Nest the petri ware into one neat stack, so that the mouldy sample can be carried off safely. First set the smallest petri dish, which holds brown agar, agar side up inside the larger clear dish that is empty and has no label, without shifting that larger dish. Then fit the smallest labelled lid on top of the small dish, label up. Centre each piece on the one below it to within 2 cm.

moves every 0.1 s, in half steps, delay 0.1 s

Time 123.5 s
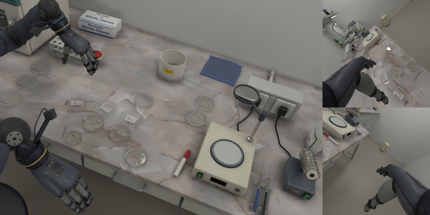C546 R457682349500600500593500464096t515488623i521606624m504606625r487607622l472604602e384670305 L440683475500600500407500536096t515512623i521394624m504394625r487393622l472396602e369687517

hold
Lm500502500
Li498500500m500519499r500511501l500502501
Li496500500m500544485r500542494l502524507
Li495500500m501555462r502563467l506554496
Lm502540457r503550448l507561468
Li498500500m502517470l505538455
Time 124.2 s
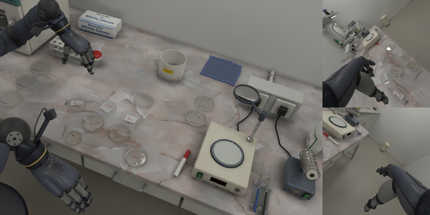C546 R457682349500600500593500464096t515488623i521606624m504606625r487607622l472604602e384670305 L440683475500600500407500536076t515512623i517395624m505448599r488450602l476438605e369687517

Lm501504488l501511465
Lm500501494l500500486
Lt500499500i500501500m500500495r500499495l500498494
L499506494498498500500t500495501i500504501
L498518482494494501500t500494501i500505501
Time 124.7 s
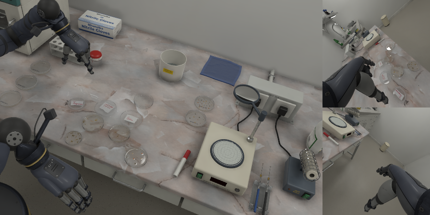C546 R457682349500600500593500464096t515488623i521606624m504606625r487607622l472604602e384670305 L440683475500600500407500536070t515511623i515396624m506456575r490460568l478461561e369687517

L499534468494494503500t500493502i500507502r500500499
L500546456494494503500t500489502i500512502m500500498r500500498l500500498
L499558448494494503500t500498500i500502500m500500499r500501500l500501500
L496566442494494501500m500500501
L496570438494494501500m500500501r500500501
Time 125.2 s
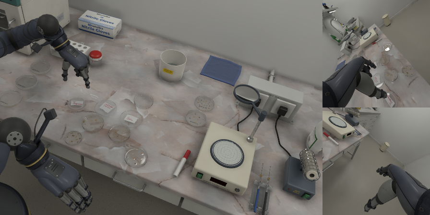C546 R457682349500600500593500464096t515488623i521606624m504606625r487607622l472604602e384670305 L440695464498600494405500530056t515501625i516405626m506456573r490460566l478461559e366690517

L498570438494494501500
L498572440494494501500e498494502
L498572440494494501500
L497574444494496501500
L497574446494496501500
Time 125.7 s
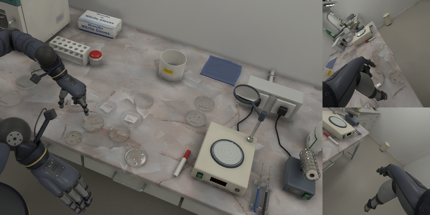C546 R457682349500600500593500464096t515488623i521606624m504606625r487607622l472604602e384670305 L439715447497599489403500525060t515504624i515402625m506456574r490460566l478461560e366690517

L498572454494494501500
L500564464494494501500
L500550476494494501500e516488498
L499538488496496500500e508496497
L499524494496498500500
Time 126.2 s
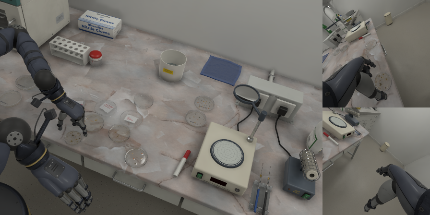C546 R457682349500600500593500464096t515488623i521606624m504606625r487607622l472604602e384670305 L439731437497599484402500521060t515504624i515402625m506456574r490460566l478461560e371686517

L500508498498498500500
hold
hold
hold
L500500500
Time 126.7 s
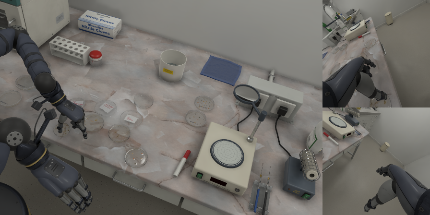C546 R457682349500600500593500464096t515488623i521606624m504606625r487607622l472604602e384670305 L439734436497598483402500519060t515504624i515402625m506456574r490460566l478461560e371687517

L498500502500502500500
L493496507498506500500
L479494514496510502500
L464490524494512503500
L457490532494514501500
L455496533494514501500
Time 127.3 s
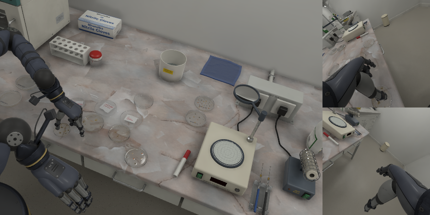C546 R457682349500600500593500464096t515488623i521606624m504606625r487607622l472604602e384670305 L436733438495598481403500525060t515504624i515402625m506456574r490460566l478461560e362691517

L463504528496512502500
L478510518498510502500
L491510509498508500500
L496506502498504500500
hold
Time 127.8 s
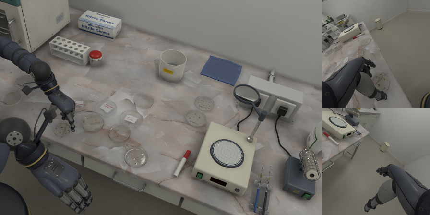C546 R457682349500600500593500464096t515488623i521606624m504606625r487607622l472604602e384670305 L426734446492597478407500536060t515504624i515402625m506456574r490460566l478461560e346696517

hold
L498512500t500497500i500503500
L496522502t500495500i500506500e494496501
L496524502t500495500e494496501
L496520502t499495500i499505500e496502496
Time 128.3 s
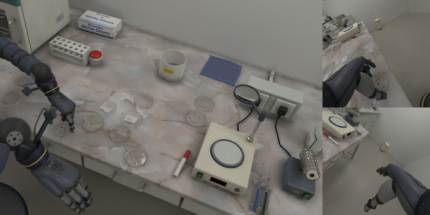C546 R457682349500600500593500464096t515488623i521606624m504606625r487607622l472604602e384670305 L426736446491597477407500536055t516501624i516406625m506456574r490460566l478461560e345696517

L498512500t499495500i499506500
L500508500t500495500i500506500
Lt500496500i500505500
Lt500496500i500505500
Lt500499500i500501500
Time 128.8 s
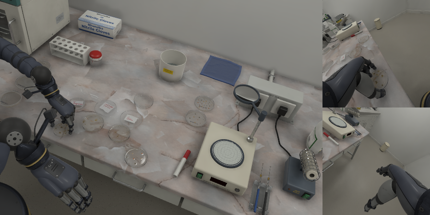C546 R457682349500600500593500464096t515488623i521606624m504606625r487607622l472604602e384670305 L425740446491597477407500536044t515494624i515414625m506456574r490460566l478461560e344697516

Lt500498500i500503500m500500499r500500498l501499499
Lm500500497l501499498
Lt500497500r500500497
Lm500500498l500500498
Lm500500499r500499498
Lm500500499
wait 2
L502486502
